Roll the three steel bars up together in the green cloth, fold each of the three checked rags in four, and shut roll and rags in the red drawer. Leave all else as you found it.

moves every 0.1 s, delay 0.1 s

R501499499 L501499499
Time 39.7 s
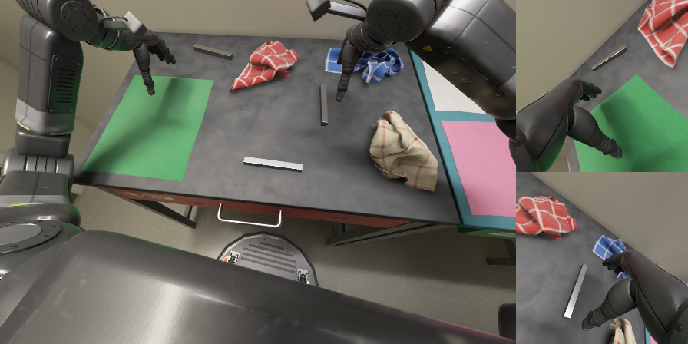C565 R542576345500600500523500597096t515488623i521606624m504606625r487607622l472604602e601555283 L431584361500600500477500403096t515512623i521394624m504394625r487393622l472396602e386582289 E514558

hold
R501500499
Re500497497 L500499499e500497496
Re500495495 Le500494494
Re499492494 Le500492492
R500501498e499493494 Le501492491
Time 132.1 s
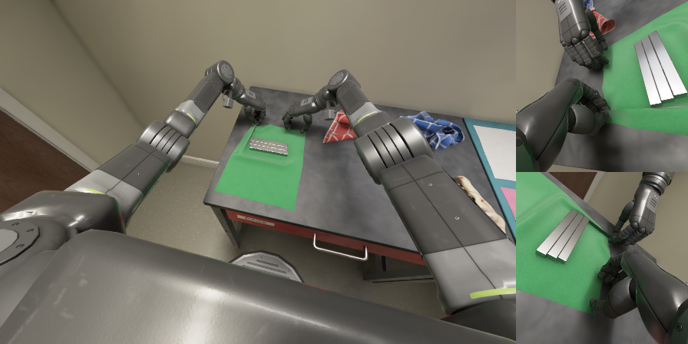C559 R532635381498600501405498531038t515520624i521573625m504573625r487573622l472575609e556567303 L493636392502600500401502488000t517452621i523442626m505453621r487451622l472448610e441586321 E514558

hold
hold
R500499498
hold
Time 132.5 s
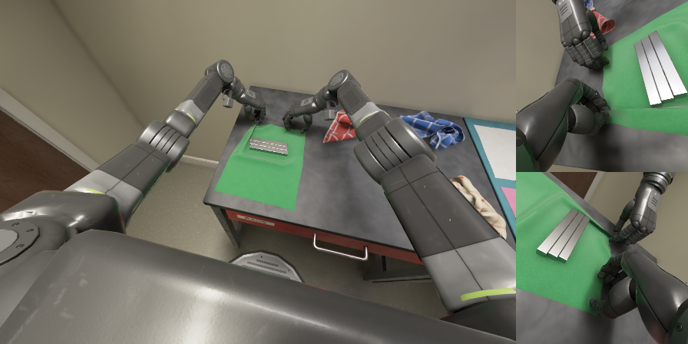C559 R532635381498600500405498531038t515520624i521573625m504573625r487573622l472575609e557568302 L493635392502600500401502488000t517452621i523442626m505453621r487451622l472448610e441586321 E514558

hold
hold
hold
R501499500503501499500
R500499499506502499500e536530485
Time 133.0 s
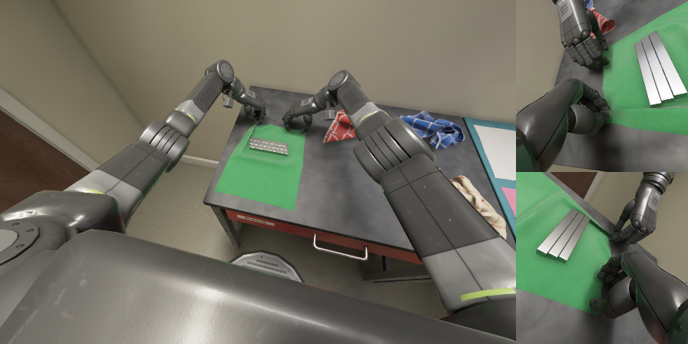C559 R532635381498600501405498531038t515520624i521573625m504573625r487573622l472575609e557567302 L493635392502600500401502488000t517452621i523442626m505453621r487451622l472448610e441586321 E514558

R501500496509503498500
R501498495510504498500
R500498496509503497500
R499498498507502498500
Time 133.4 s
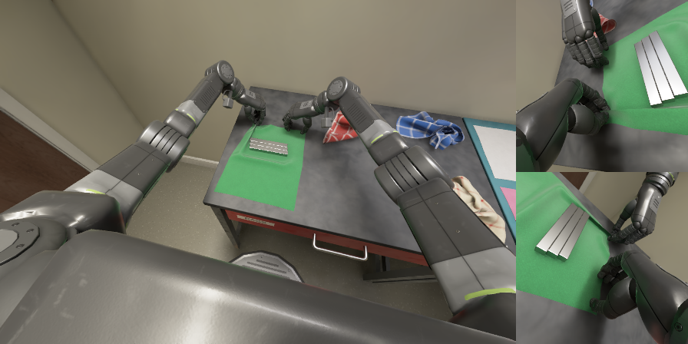C559 R532635381502599511406498535038t515520624i521573625m504573625r487573622l472575609e570579296 L493636392502600500401502488000t517452621i523442626m505453621r487451622l472448610e441586321 E514558

R499499499
hold
hold
hold
R500499498500500499500
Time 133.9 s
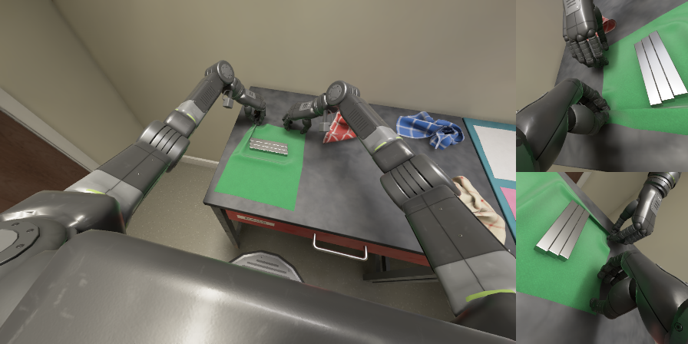C558 R532635381503599516407497536038t515520624i521573625m504573625r487573622l472575609e575582294 L493636392502600500401502488000t517452621i523442626m505453621r487451622l472448610e441586321 E514558

R499498498499500498500
R499498498499500497500
R499498499499500497500
R500499499
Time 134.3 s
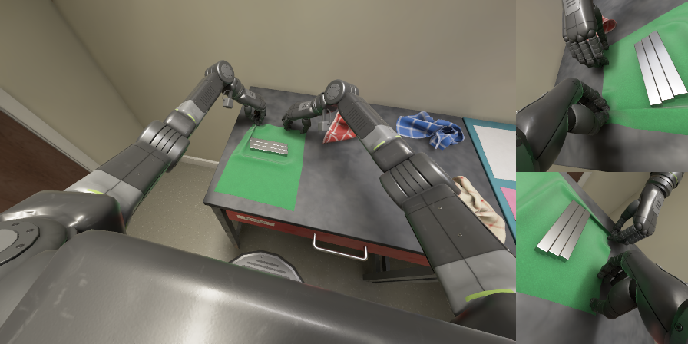C559 R532635381506599515407500536038t515520624i521573625m504573625r487573622l472575609e574581294 L493636392502600500401502488000t517452621i523442626m505453621r487451622l472448610e441586321 E514558

hold
hold
Rt500502500i500499500m500499500r500498500l500498500
R499499499t500508499i500496499m500498499r500496500l500496500
R498499500t500501500i500499500m500499500
